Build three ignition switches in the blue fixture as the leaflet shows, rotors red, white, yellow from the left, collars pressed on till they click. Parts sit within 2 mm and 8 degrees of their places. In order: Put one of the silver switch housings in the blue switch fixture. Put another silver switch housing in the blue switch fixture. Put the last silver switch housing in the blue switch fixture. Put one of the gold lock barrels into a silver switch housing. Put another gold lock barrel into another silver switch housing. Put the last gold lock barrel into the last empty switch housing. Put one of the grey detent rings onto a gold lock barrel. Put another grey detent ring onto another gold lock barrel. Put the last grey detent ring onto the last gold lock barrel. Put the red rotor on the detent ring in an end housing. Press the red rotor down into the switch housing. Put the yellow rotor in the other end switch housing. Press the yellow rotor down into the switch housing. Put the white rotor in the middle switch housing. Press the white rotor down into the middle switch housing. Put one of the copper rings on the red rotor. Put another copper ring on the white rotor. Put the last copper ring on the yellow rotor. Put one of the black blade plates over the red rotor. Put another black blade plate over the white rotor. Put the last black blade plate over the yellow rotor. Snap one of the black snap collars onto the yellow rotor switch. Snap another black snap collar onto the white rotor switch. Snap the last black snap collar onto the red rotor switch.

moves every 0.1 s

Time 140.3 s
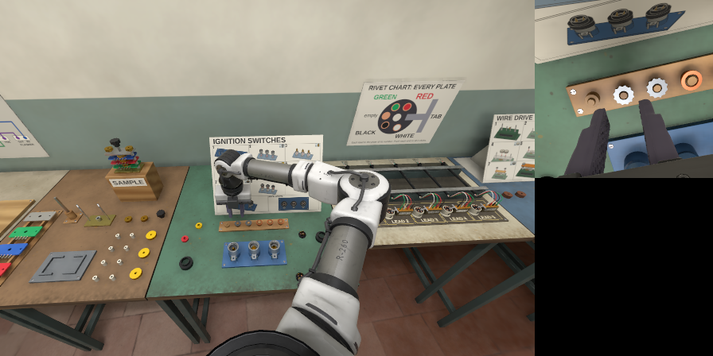C541 R474658373500600500600500506030e548580324

R500531500
R500524501
R500514500
R500506500
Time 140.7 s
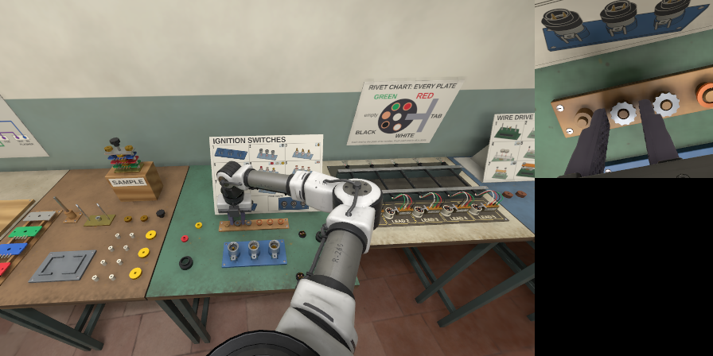C541 R474667373500600500600500506030e547586324

hold
hold
R500500500500500500487
hold
hold
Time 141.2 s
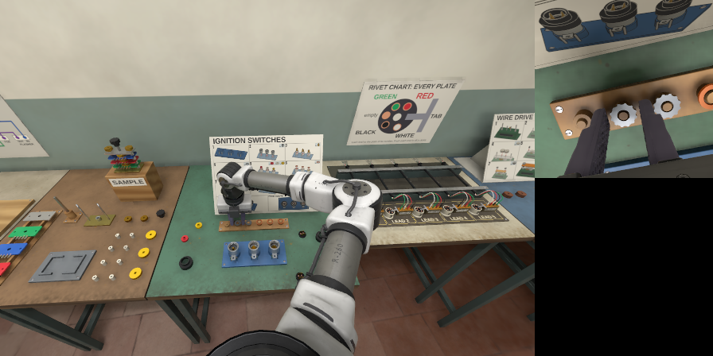C541 R474668373500600500600500506027e547586324

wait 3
R500500500500500500492
hold
hold
R500495500
R500488499
